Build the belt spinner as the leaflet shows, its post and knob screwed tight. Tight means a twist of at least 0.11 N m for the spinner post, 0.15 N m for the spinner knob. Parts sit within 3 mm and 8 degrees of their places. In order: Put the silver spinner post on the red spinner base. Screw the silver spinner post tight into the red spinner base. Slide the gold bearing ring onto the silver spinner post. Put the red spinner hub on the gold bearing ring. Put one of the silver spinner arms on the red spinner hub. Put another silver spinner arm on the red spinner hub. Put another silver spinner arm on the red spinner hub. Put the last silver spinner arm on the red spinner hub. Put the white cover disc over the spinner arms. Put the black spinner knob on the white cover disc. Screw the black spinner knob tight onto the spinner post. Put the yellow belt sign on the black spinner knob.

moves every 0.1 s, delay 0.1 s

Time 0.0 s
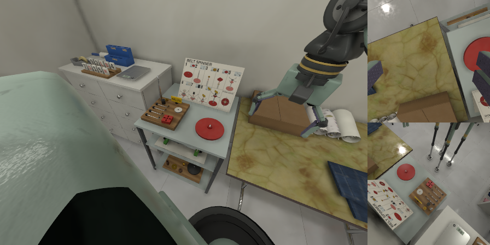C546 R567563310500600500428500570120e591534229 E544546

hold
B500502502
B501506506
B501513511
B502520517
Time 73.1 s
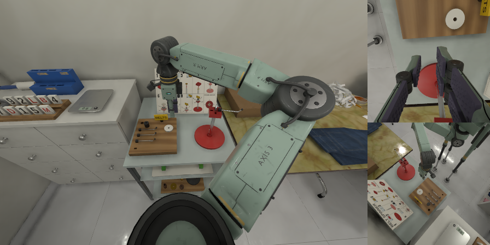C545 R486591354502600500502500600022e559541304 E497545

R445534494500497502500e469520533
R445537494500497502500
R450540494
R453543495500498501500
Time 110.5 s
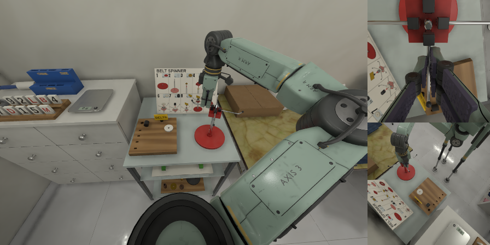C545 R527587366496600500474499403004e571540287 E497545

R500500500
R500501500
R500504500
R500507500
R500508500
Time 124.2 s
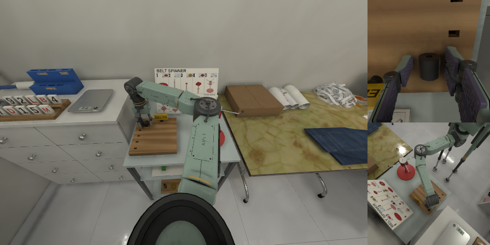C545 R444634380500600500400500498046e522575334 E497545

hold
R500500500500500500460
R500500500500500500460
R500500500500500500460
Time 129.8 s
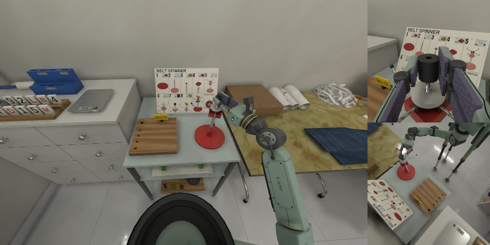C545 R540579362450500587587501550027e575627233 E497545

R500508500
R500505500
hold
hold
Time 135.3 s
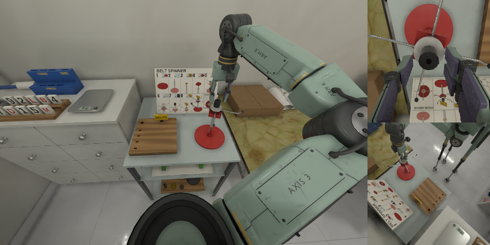C545 R540578363500600500400500502046e574541284 E497545

R499510500
R500504500500499500500
hold
R500500500500500500460
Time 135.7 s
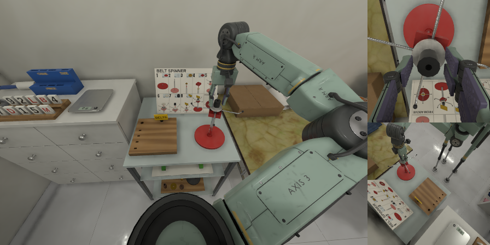C545 R540582363500600500400500501046e575543283 E497545

R500500500500500500460
R500500500500500500460
R500500500500500500460
R500500500500500500465
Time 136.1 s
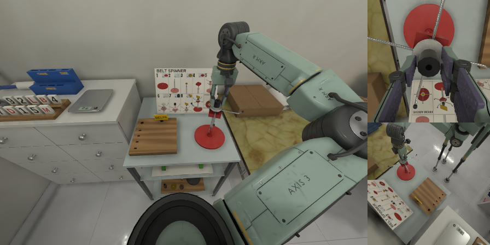C545 R540582363500600500400500501031e575543283 E497545

hold
hold
hold
hold
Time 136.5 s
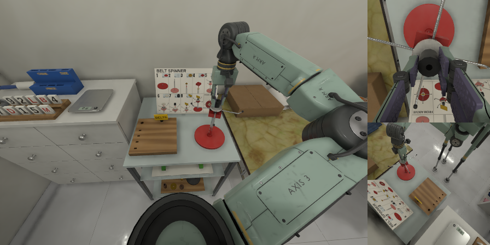C545 R540582363500600500400500501028e575543283 E497545

hold
R500501500
R500502500500502500500
R500502500500513500500
R501502500500526500500
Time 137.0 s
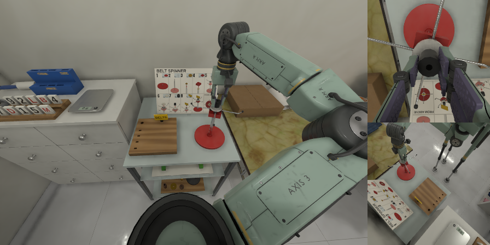C545 R540582363500600500400500504027e575543284 E497545

R501502500500541501500
R500502500500552500500
R500502500500557500500e499495497
R500502500500560500500e500498498
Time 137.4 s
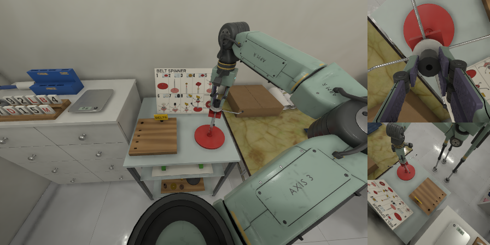C545 R540582363500600500421500561027e574540282 E497545

R500502500500558500500e501502500
R500502500500558500500
R500502500500559500500e501501499
R500502500500560500500
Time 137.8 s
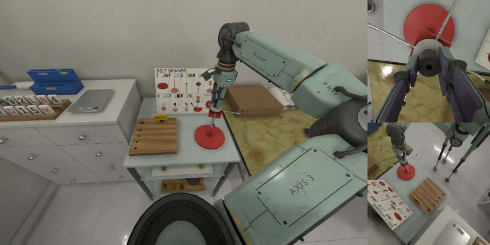C545 R540582363500600500492500600027e574539282 E497545

R500502500500558500500e502504501
R500502500500559500500
R500502501500558500500e502505501
R500502501500558500500e500502500
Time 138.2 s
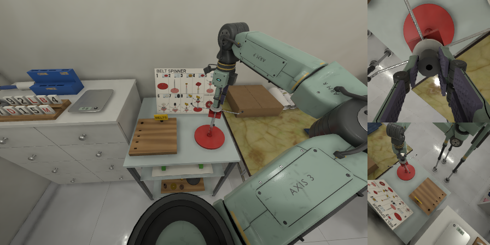C545 R539582363500600500568500573027e573539282 E497545

R500502501500559500500e502506502
R500502501500559500500
R500502501500559500500e500499499
R501502500500559500500e500500499
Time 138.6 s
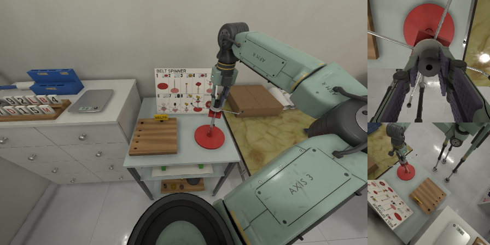C545 R539582363500600500600500499027e574539282 E497545

R501502501500559500500e502505501
R501502501500558500500e501501500
R500502501500558500500e501502501
R501502500500558500500e500501500
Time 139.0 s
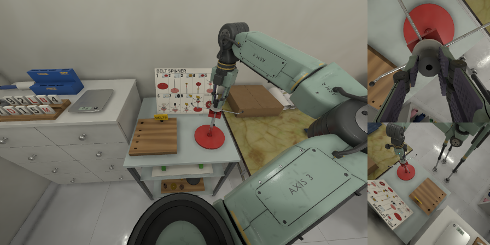C545 R539582364500600500567500426027e574539282 E497545

R501502500500559500500e499498499
R501502500500559500500e500500499
R501502500500558500500
R501502500500556500500e499496499
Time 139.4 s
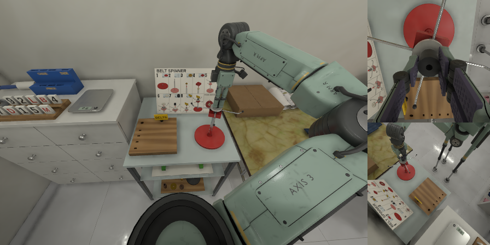C545 R540582364500600500489500401027e574539282 E497545

R501502500500545500500e501502501
R501502500500531500500
R501502500500517500500
hold
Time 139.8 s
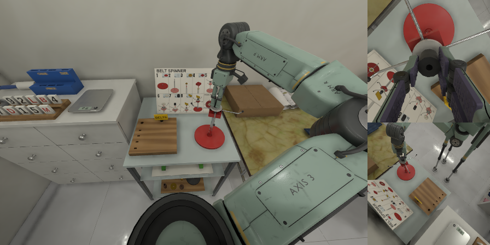C545 R540582364500600500437500422027e573538281 E497545

hold
hold
R500502500500499500512
hold
